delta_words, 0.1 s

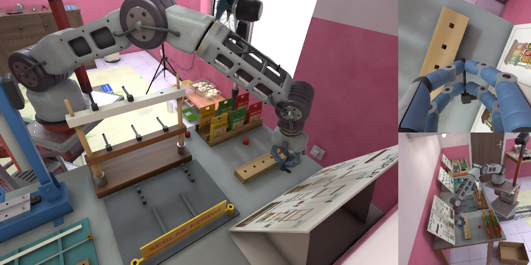R 288 506 484, 24 95 19, 80 -9 -59, 0, tips 18 -6 146, 18 7 146, -18 9 146, -18 -8 146. Base. Camera 572, 1 64 77, 100 -1 0

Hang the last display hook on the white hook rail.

R left 23 up 3 away 5 ccw 15t500502499i500497499m500495498r500504498 B500500500
